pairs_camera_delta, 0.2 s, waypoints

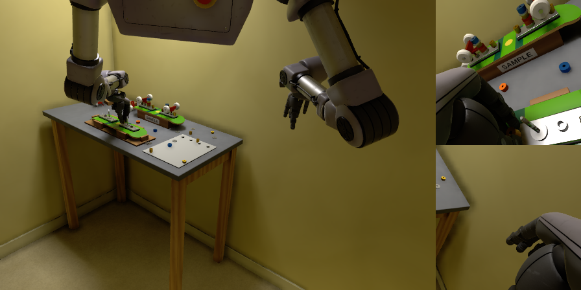R 256 -88 1041, -9 90 43, 9 -42 90, 96, tips 15 -12 123, 26 105 124, 5 106 125, -16 106 122, -40 102 103. L -427 -115 1335, -10 90 42, -28 38 -88, 5, tips 15 -36 124, 21 -57 126, 5 -56 125, -11 -40 65, -27 -37 58. Base. Camera 1348, 8 -90 -43

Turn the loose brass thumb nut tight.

R: position x=+0 y=+0 z=+0 rotation rx=+0.0 ry=+0.0 rz=-0.1 | L: position x=-1 y=+0 z=+0 rotation rx=-2.4 ry=+26.8 rz=+12.1 grip=-5 thumb thumb_x=+1 thumb_y=-16 thumb_z=-6 index index_x=-1 index_y=+12 index_z=-5 middle middle_x=+0 middle_y=+6 middle_z=-4 ring ring_x=+0 ring_y=+0 ring_z=-3 little little_x=+0 little_y=+0 little_z=-3 | base forward=+0 left=+0 turn_left=+0.0
